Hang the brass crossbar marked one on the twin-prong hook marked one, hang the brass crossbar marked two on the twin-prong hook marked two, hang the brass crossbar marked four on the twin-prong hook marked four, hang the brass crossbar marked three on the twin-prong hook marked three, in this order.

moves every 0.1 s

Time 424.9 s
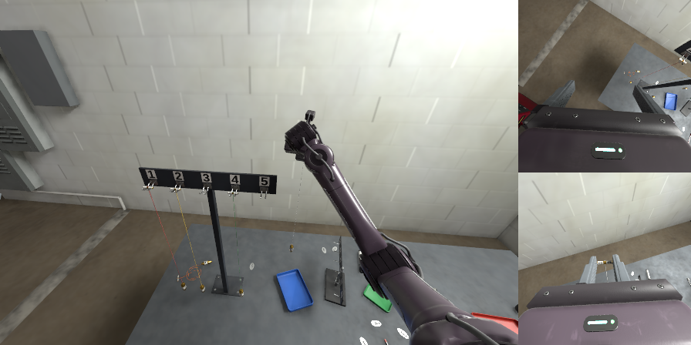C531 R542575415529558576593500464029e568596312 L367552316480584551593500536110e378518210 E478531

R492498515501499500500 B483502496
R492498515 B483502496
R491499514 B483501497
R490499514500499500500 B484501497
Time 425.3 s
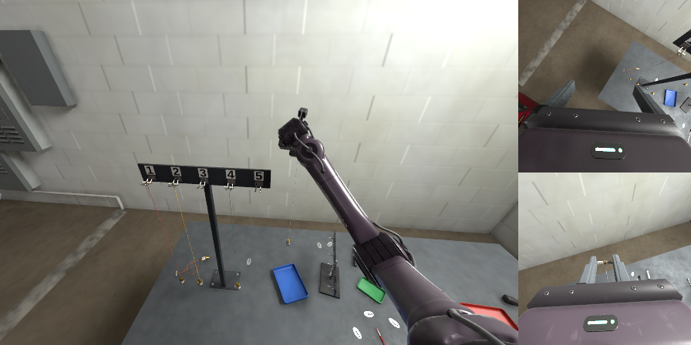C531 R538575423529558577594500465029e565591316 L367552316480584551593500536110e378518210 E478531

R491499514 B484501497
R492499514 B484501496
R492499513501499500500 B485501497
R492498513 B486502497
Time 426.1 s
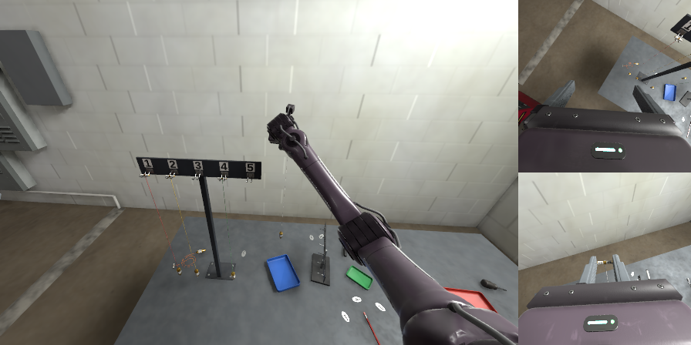C531 R530575436527558577594499467029e557582321 L367552316480584551593500536110e379518210 E478531

R494498510 B488501498
R494499510 B488501498
R494500509500499500500 B489501498
R495498508 B490501498
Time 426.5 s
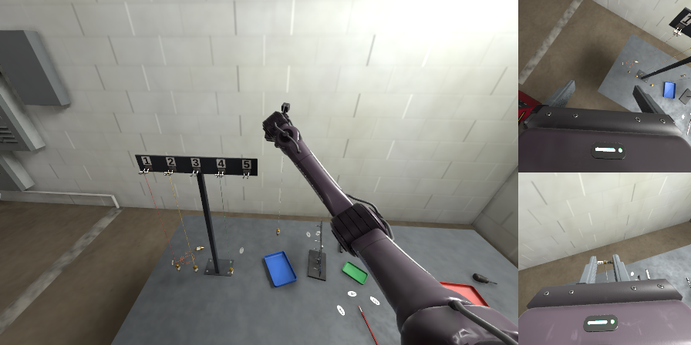C531 R527575441527558577595499467029e552577324 L367552316480584551593500536110e378518210 E478531

R495498507 B491501498
R496499507 B491501498
R496499506 B492500498
R496499505 B493500498
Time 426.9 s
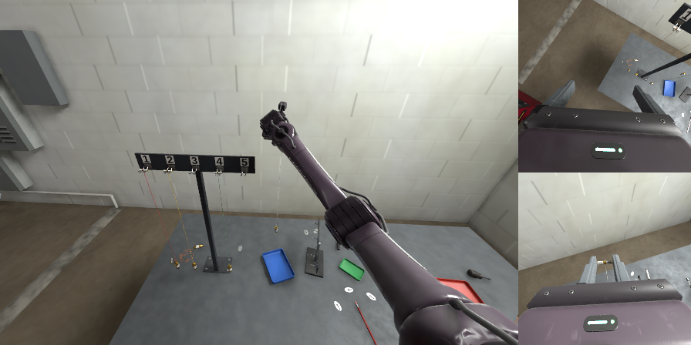C531 R525575445527558577595499468029e549573325 L367552316480584551593500536110e379518210 E478531

R498499504501499500500 B493501499
R498500503 B494501499
R497498502 B495500499
R498497502 B496500499
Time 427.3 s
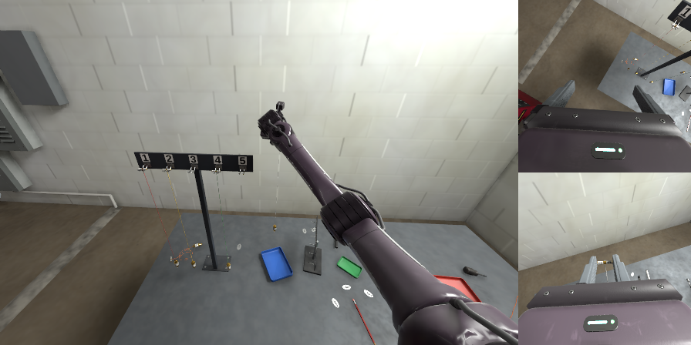C531 R523575447526557578595500469029e546571325 L367552316480584551593500536110e379518210 E478531

R500500501 B497500499
R501500500 B498500500
hold
hold
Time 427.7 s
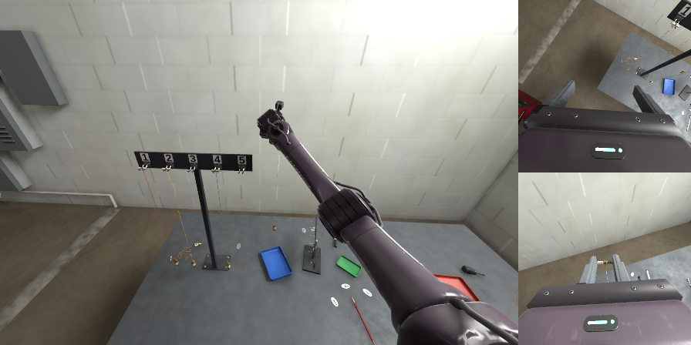C531 R522575448526557578595500469029e545569325 L367552316480584551593500536110e378518210 E478531

R501499498
hold
hold
hold
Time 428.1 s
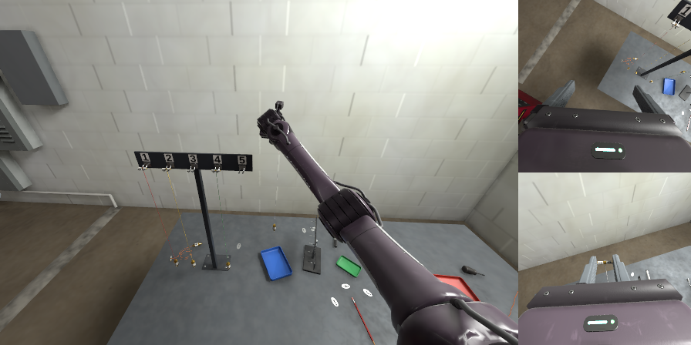C531 R522575448526557578595500469029e545569325 L367552315480584551593500536110e379518210 E478531

hold
R502499492
R503499485499499501500
R505500480497498501500
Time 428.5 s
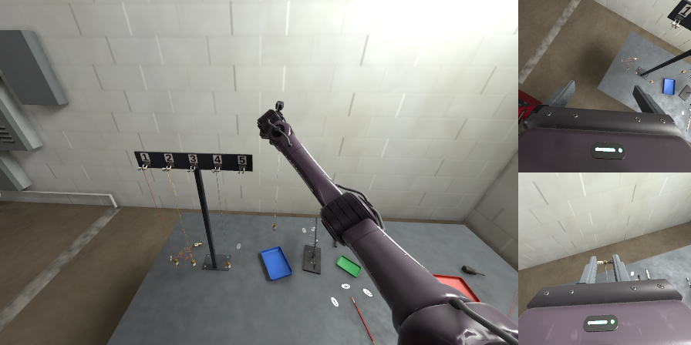C531 R523575445525558578595500469029e548572325 L367552315480584551593500536110e379518210 E478531

R505500476497498501500
R504499472497498501500
R502499468496497501500
R500500464495496501500
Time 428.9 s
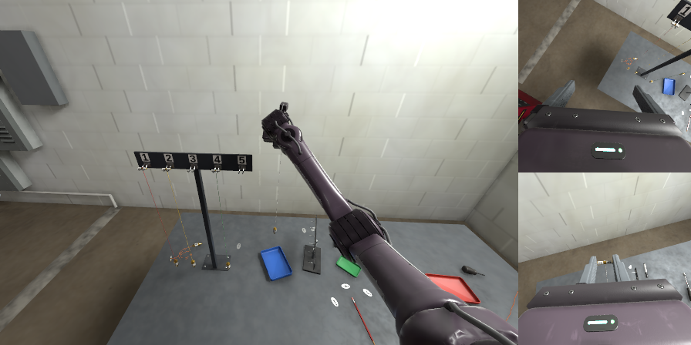C531 R524575434521562576596500473029e552582322 L367552315480584551593500536110e378518210 E478531

R499500461496494501500
R496500458496493501500
R493500454496492501500
R490500451498491500500
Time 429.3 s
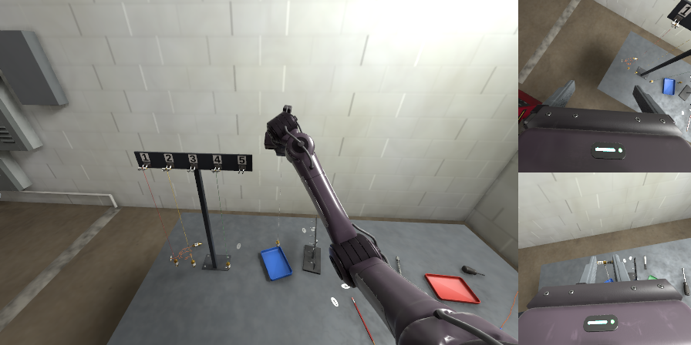C531 R522575416512566574599500483029e552595315 L367552316480584551593500536110e378518210 E478531

R487500449499490500500
R483500449499489500500
R479500450500489500500
R474500454500490500500
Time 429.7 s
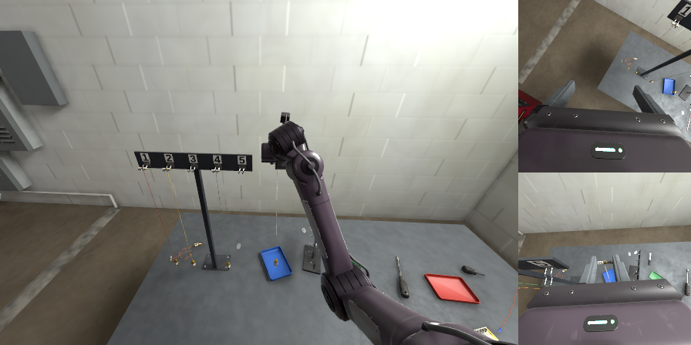C531 R514575395500566575600500500029e546608306 L367552316480584551593500536110e378518211 E478531

R468500458500492500500
R462500465501493500500
R458500471501495500500
R454499478500497500500
